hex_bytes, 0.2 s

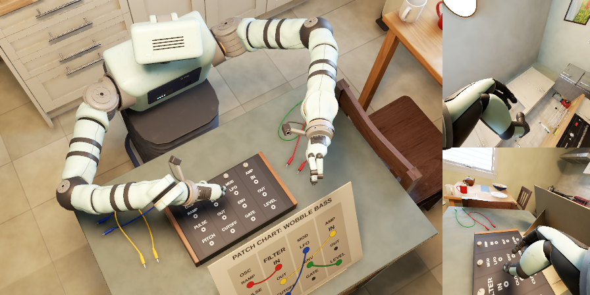R -42 1243 501, 11 87 48, 98 0 -22, 12, tips 12 22 105, 13 57 105, 5 36 62. L 184 1000 404, -4 46 -89, 11 88 45, 12, tips 14 -22 90, 15 -57 92, 5 -36 63. Base. Camera 1414, -2 89 45, 100 2 0

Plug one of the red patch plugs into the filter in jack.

800800800800800800D958008008008008008008008008009CA9818B58358BCC48DAB800800800800800800800800800800800800
